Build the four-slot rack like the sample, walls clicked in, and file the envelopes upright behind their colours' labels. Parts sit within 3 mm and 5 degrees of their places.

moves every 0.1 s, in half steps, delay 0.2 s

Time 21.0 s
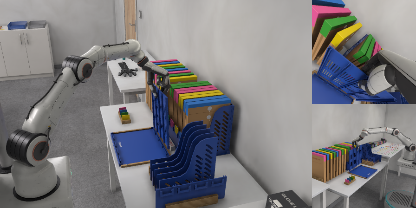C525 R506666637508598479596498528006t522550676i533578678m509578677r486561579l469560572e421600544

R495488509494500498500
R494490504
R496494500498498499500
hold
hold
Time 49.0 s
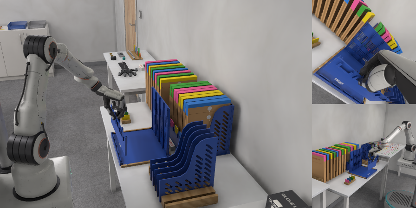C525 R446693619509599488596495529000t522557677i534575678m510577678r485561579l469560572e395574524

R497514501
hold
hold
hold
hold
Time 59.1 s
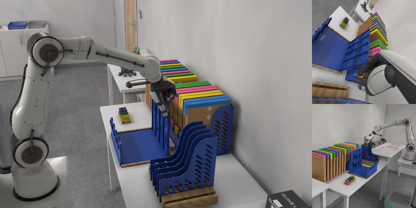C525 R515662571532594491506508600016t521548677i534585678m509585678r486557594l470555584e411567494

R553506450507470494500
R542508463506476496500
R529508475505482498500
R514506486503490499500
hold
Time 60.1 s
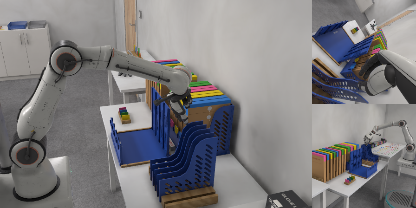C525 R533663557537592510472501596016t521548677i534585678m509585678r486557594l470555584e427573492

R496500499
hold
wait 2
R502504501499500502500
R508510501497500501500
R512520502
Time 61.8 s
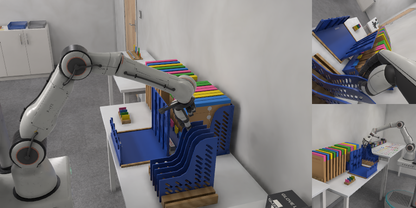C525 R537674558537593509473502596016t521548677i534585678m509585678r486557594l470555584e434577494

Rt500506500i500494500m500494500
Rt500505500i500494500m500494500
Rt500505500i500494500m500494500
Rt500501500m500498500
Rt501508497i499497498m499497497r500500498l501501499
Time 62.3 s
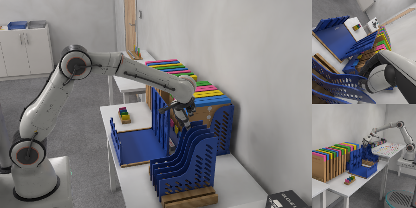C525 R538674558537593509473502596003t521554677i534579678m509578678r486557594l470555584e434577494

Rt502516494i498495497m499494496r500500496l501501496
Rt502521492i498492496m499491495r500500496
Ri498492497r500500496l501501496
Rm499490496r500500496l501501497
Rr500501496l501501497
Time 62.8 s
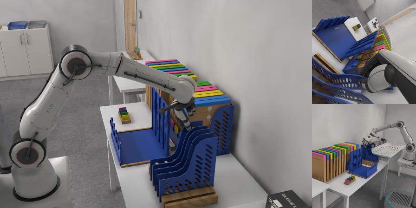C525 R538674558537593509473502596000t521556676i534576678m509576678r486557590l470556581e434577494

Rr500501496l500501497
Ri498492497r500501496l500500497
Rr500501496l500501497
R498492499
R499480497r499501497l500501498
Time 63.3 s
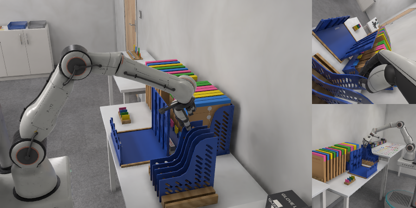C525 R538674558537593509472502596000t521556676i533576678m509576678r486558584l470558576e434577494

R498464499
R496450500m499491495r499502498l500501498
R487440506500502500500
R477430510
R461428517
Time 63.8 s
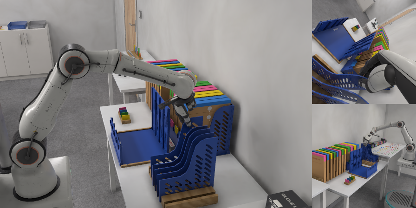C525 R537667558537593509472502596000t521556676i533576678m509576678r486559580l469559573e432576493

R443438525501500498500
R430450533503502497500
R418460542
R413468542503500499500
R413470544
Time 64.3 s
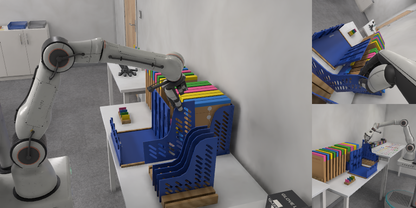C525 R525651565539592509474501597000t521556676i533577678m509576677r486560580l469560572e419569492

R413468544
R415464543500500500500
R420462547
R424462553503498499500
R428466560
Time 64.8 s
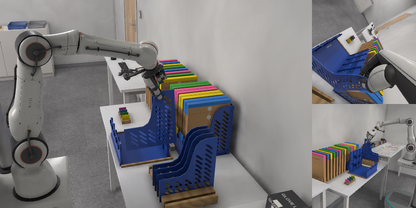C525 R502642577540591510474501597000t521556676i533577678m509576677r486560580l469560572e401564488

R436472568504498500500
R443478577505498498500
R449482583505496498500t501519494r500501499
R457482586505496498500
R463482586506498496500
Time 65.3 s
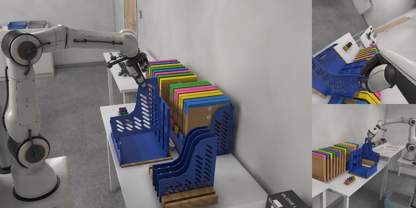C525 R484634596542590512474500596000t521556676i533577678m509576677r486560580l469560572e395563487

R465480587506498496500
R465480585505498498500
R463480586505498498500
R461484590506498496500
R462488595506498496500
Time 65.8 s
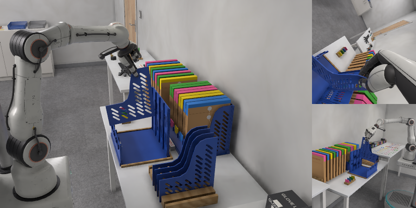C525 R473630621544588515472498596000t521557677i533577678m509576678r486561579l469560572e399565496

R468492595506498496500
R477496588
R486500576505500498500
R494502562
R502500546
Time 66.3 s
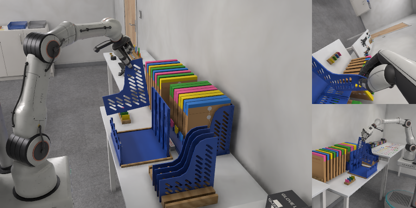C525 R464627647547587517471497596000t521557677i533577678m509576678r486561579l469560572e403570512

R506500528503500497500
R507500515
Rt500518493
R503496499502500501500
hold
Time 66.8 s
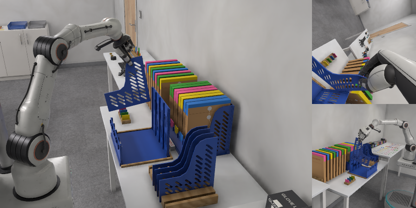C525 R464628659548586518472496596000t521557677i533577678m509576678r486561579l469560572e406575521

hold
hold
hold
hold
R500496496
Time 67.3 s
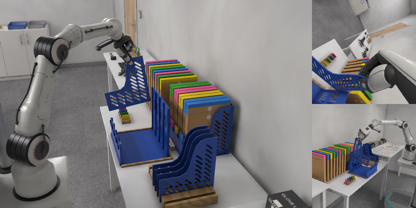C525 R465628659548586519472495596000t521557676i533577678m509576678r486561579l469560572e406575521

hold
hold
hold
R500498496
hold
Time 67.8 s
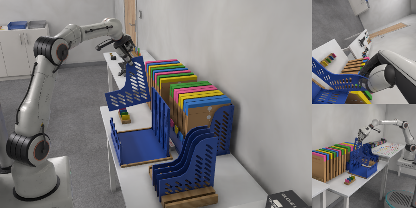C525 R465628659548586519472495596000t521557676i533577678m509576678r486561579l469560572e406575521

R502500494500498500500
R504500495500496500500
R505502493500496500500
R502502494
R502502494500496500500
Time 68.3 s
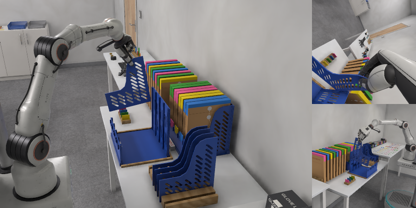C525 R465629659548586519470495595000t521557676i533577678m509576678r486561579l469560572e406575521

R502502494
R502500494
R501498496
R505502498
R509510499
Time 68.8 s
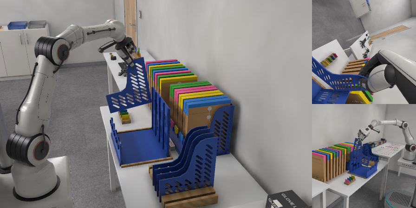C525 R466630658547586520468495595000t521557676i533577678m509576678r486561579l469560572e407575521

R506512500500498500500
R500512500
R500512496502500501500
R500514494502504501500
R502514494501502498500
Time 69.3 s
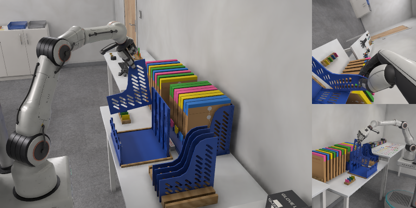C525 R468633659547586520467495594000t521557676i533577678m509576678r486561579l469560572e408576522

R502514501
R502508501501498498500
hold
hold
hold
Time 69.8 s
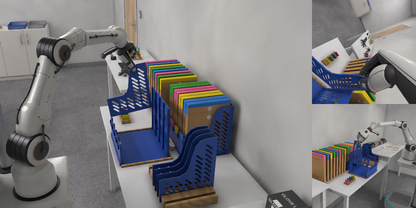C525 R469637659547586521468495595000t521557676i533577678m509576678r486561579l469560572e408576522

R490486498501500496500
R483478500502500494500
R485476499
R494484498501498498500
R499498497
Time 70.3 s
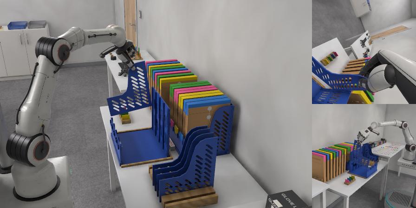C525 R467635659549584522468495594000t521557676i533577678m509576678r486561579l469560572e407575521

R501508498
R503512497500502500500
R504512495
R503508497
R505504498
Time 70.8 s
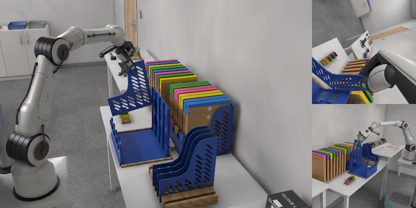C525 R467635659549584522468495594000t521557676i533577678m509576678r486561579l469560572e407575521

hold
R501498498
hold
hold
R501498498499500502500t499518493m499491496
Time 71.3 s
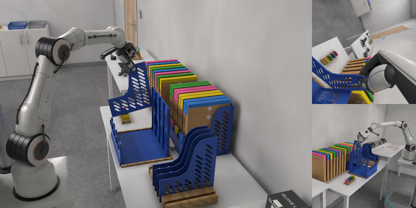C525 R468637660549584522468495595000t521557676i533577678m509576678r486561579l469560572e407575522

R503500499
R503502499
R500502496
R500502496
R499502497
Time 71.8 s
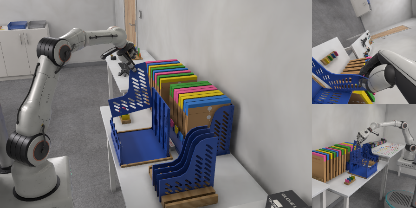C525 R469638660549585521468495595000t520557676i533577678m508576678r486561579l469560572e408576522

hold
hold
hold
R497492497
R497490497500502500500
R498490499
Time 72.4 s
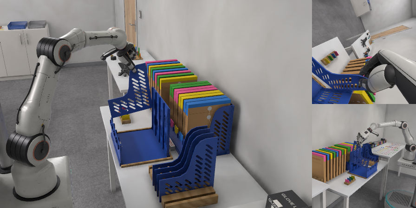C525 R469639660549585521468495595000t520557676i533576678m508576678r486561579l469560572e408576522

R496492500501502498500
R496496499501502498500
hold
R499500497
R499502497
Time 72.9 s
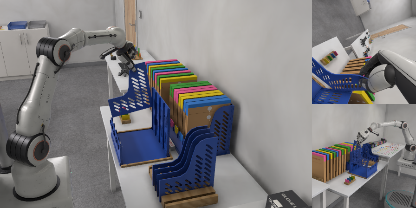C525 R468638660549585520469495595000t520557676i533576678m508576678r486561579l469560572e407576522

R499504497
R500502496
R500500496
R499498497
hold
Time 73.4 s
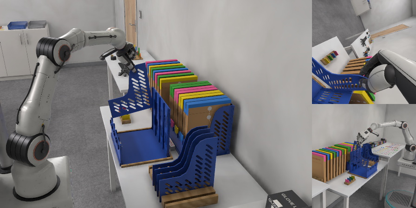C525 R468639660549585520469495595000t520557676i533576678m508576678r486561579l469560572e407576523

hold
R506506500499500504500
R518516503496500509500
R529524507496500516500
R535526509495500518500
R536532507496500516500
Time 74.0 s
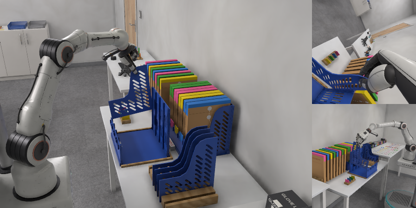C525 R471642661545587519470495595000t520557676i533576678m508576678r486561579l469560572e409578525

R530538505497500514500
R520552503498500510500
R510566502
R503578499
R499578497
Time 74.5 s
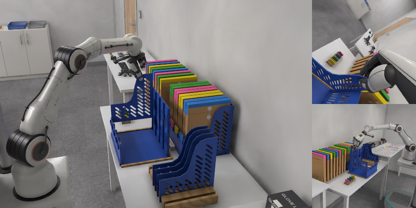C525 R478655663533593515470495595000t520556676i533576678m508576678r486561579l469560572e419587533

R500566496
R500548496
R499526497
R499514497
R499504497
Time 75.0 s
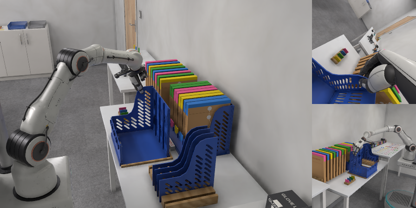C525 R478673663534593515470495595000t520556676i533576678m508576678r486561579l469560572e420590535

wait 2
Rt499513496i499493498m500493497
Rt500505499i500498499m500497499
Rt500499500i500501500m500501500
R499498497i500502500
Rt500499500i500502500m500502500
Rt500498500i500502500m500502500
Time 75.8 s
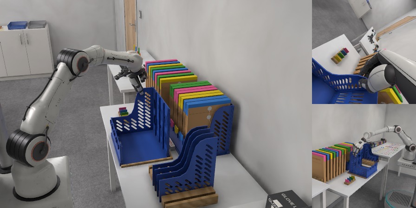C525 R478674663534593516470495595001t521555677i534578678m508577678r486561579l469560572e420590536

Rt500495500i500505500m500506500r500499502l500499502
Rt500495500r500496504
Rr500499507l501497507
Rt501499500r500499505l501498504
Rr500499504l501498507
Rr500501505l501499506
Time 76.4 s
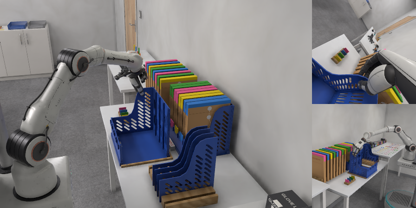C525 R479675663534593516470495595013t520549677i534583678m509584678r486558583l469558575e420590536

Rr500501505l501499506
Rr500501504l500500503
Rl500500501
R499494497r500499502
R494482493
